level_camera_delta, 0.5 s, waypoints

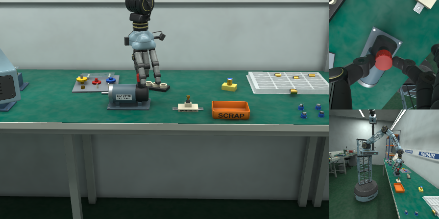R -94 542 1553, 0 100 1, 39 1 -92, 29, tips 0 -28 175, 30 96 176, 0 24 177, -30 100 174. Base. Camera 681, 0 41 91, 100 1 0

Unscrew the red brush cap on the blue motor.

R499498498501377499485t500524491i500499500m500464483r500495502 B500500500
